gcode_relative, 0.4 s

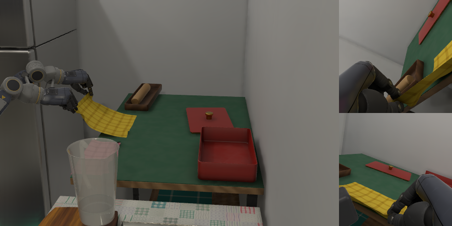R 488 81 96, 48 36 -80, 87 -15 46, 0, tips 13 43 125, 19 52 126, 6 45 62, -10 43 56, -22 42 51. L 554 279 97, 46 43 -78, -88 11 -46, 0, tips 14 -41 125, 20 -51 126, 6 -45 63, -10 -43 56, -22 -42 51. Base. Camera 500 -1440 590, 21 92 -32, 98 -22 0

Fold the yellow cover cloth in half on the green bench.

T1 G91 G1 X5.5 Y-2.0 Z-1.5 A0.4 B2.0 C0.0 S0.4
T2 G91 G1 X5.4 Y-2.1 Z-0.9 A0.2 B2.0 C0.0 S0.4
